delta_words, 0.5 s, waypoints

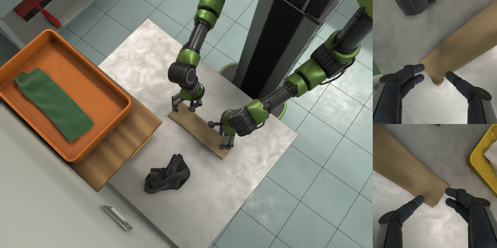R -17 1250 441, -29 94 -19, -95 -30 -4, 41, tips 0 -29 146, 12 29 147, -12 28 146. L 137 1250 310, -15 94 -30, -11 29 95, 41, tips 0 30 145, 12 -28 146, -12 -28 147. Base. Camera 2141, 0 96 28, 100 0 0

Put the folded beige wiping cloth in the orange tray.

R left 7 down 21 near 15 tipaway 2 cw 32 tipright 14 close 1t500500500i500500500m500500500 L left 11 down 21 near 13 tipaway 13 ccw 32 open 1t500500500i500500500m500500500 B500500500
